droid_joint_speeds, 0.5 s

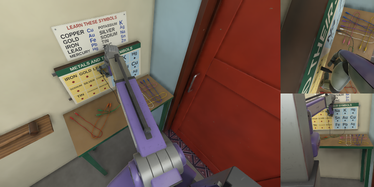R joints 22 99 139 18 -83 96, 723 -171 278, 53 66 -53, -12 -57 -81, 5, tips 17 30 104, 18 66 105, 7 34 80, -9 30 72, -18 31 65. Torso joints 656. Base. Camera 13 116 855, 48 -46 -74, -69 -72 0

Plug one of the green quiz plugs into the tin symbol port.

[0.09, 0.05, -0.124, 0.02, -0.08, -0.06, 0.91, 0.000, 0.000, 0.000, 0.000, 0.000, 0.000, -0.002, 0.004, 0.006, 0.001, 0.003, 0.008, -0.001, 0.003, 0.010, 0.000, 0.000, 0.000, 0.000]
